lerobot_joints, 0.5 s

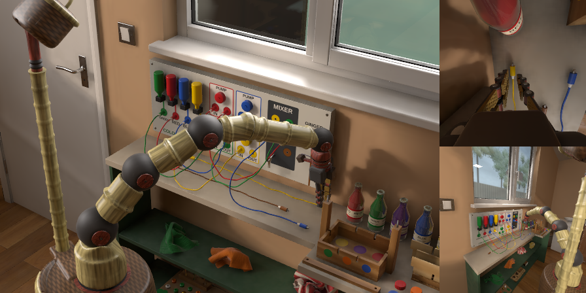R joints 13 41 13 56 8 61 51, 823 -149 39, 19 8 -98, -90 -38 -20, 20. Torso joints 17. Base. Camera -512 -1530 1346, 47 73 -50, 84 -54 0
{"j1.pos": 13.0, "j2.pos": 41.0, "j3.pos": 12.8, "j4.pos": 55.8, "j5.pos": 7.7, "j6.pos": 60.7, "j7.pos": 50.8, "grip.pos": 15, "t1.pos": 17.0, "forward.pos": 0.0, "left.pos": 0.0, "turn_left.pos": 0.0}

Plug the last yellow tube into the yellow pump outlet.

{"j1.pos": 12.3, "j2.pos": 42.8, "j3.pos": 12.5, "j4.pos": 54.8, "j5.pos": 5.5, "j6.pos": 62.7, "j7.pos": 53.3, "grip.pos": 15, "t1.pos": 17.0, "forward.pos": 0.1, "left.pos": 0.0, "turn_left.pos": 0.0}
